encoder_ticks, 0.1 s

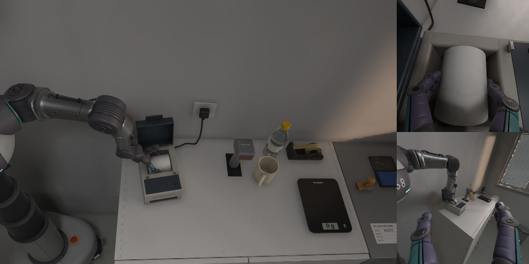R joints 141 81 30 136 11 -30 -32, 253 -95 365, 16 98 -7, 95 -13 28, 83, tips 0 -50 96, 8 49 97, -8 49 97. L joints 106 29 -19 104 9 35 107, 287 440 75, 35 50 -79, 82 -57 0, 59, tips 0 36 97, 8 -33 97, -8 -35 97. Torso joints 462. Camera 699 4 1159, -30 49 -82, 74 66 12
3657,2964,2394,3598,2172,1711,1682,83,0,-50,96,8,49,97,-8,49,97,3257,2373,1836,3236,2154,2448,3264,59,0,36,97,8,-33,97,-8,-35,97,462

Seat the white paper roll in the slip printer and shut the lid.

3654,2962,2395,3597,2174,1710,1679,83,0,-50,96,8,49,97,-8,49,97,3237,2376,1847,3221,2156,2450,3263,45,0,6,91,8,-11,94,-8,-9,94,462
